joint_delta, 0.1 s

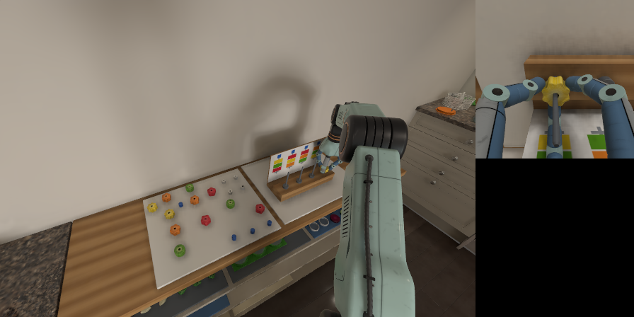R joints 46 51 58 4 67 -107, 452 -467 75, -1 1 -100, 51 86 0, 29, tips 0 -22 146, 20 12 146, -19 11 146. Torso joints 308. Base. Head -27 39. Camera 46 171 662, 69 -35 -63, -45 -89 0

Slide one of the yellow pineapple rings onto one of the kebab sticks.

R500500500500500500486t500500500i500500500m500500500 B500500500
